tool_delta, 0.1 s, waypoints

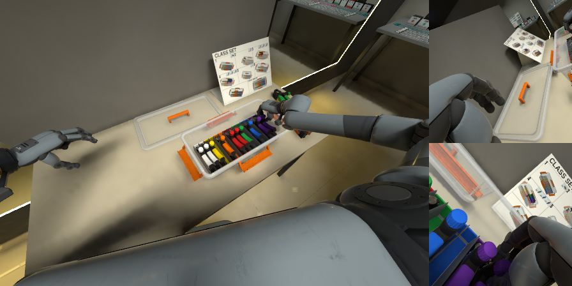R 260 573 552, 4 98 20, -60 -14 79, 14, tips 17 29 123, 25 62 125, 6 56 124, -14 43 56. L -424 406 239, 17 93 31, -39 36 -85, 74, tips 17 -1 123, 28 -92 124, 6 -92 125, -13 -40 66. Base. Camera 660, 0 83 56, 100 0 0

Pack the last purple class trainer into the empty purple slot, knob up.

R501499502500500500503t500499500i500501500m500501500r500500500 L500500500500500500499t500500500i500500500m500500500r500500500 B500500500
